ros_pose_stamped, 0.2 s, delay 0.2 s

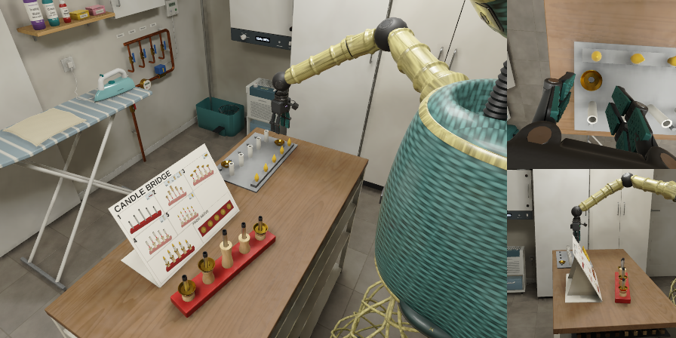R 786 -603 111, 0 -1 -100, 22 97 -1, 62. Base. Camera 142 716 947, 42 -69 -60, -86 -51 -1
pose: {position: {x: 0.7859, y: -0.6025, z: 0.1108}, orientation: {x: -0.113, y: -0.994, z: 0.004, w: 0.000}}
gripper: {position: 0.0616}
base: {forward: 0.0000, left: 0.0000, turn_left: 0.000}

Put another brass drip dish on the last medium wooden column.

pose: {position: {x: 0.7864, y: -0.6019, z: 0.0995}, orientation: {x: -0.113, y: -0.994, z: 0.004, w: 0.000}}
